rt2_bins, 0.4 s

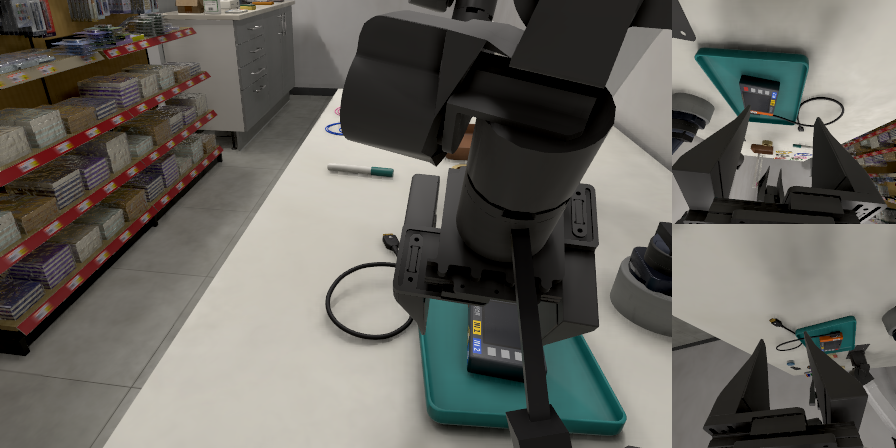R 258 -217 139, 13 48 -87, -99 12 -8, 46. L 226 210 106, 0 -50 -86, 100 -2 1, 75. Camera 269 490 347, 20 -85 -49, -97 -23 0

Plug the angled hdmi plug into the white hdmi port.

1 128 128 128 128 128 128 99 128 128 128 128 128 128 0
